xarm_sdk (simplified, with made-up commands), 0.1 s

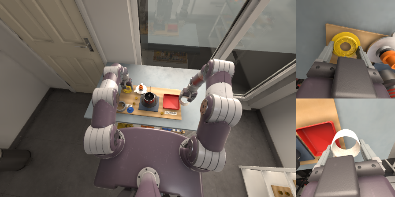R 482 -241 104, 0 0 -100, -1 -100 0, 84. L 577 268 35, 1 0 -100, 0 -100 0, 74. Base. Head 7 60. Camera 10 8 884, 49 6 -87, 12 -99 0
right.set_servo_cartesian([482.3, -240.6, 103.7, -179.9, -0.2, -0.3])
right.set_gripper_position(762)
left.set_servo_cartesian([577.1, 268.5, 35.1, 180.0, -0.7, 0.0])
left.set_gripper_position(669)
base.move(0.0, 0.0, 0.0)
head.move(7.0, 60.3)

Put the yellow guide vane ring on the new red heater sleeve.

right.set_servo_cartesian([482.7, -240.3, 104.3, -179.9, -0.2, -0.3])
right.set_gripper_position(671)
left.set_servo_cartesian([577.5, 268.5, 47.8, 179.9, -0.7, 0.0])
left.set_gripper_position(580)
base.move(0.0, 0.2, 0.0)
